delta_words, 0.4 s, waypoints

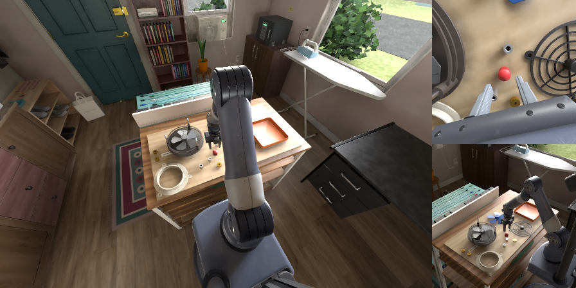R -7 703 532, 0 100 0, 97 0 23, 47. Base. Head -22 52. Camera 797, 0 79 62, 100 0 0

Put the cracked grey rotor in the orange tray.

R left 11 up 89 away 4 ccw 1 E501499
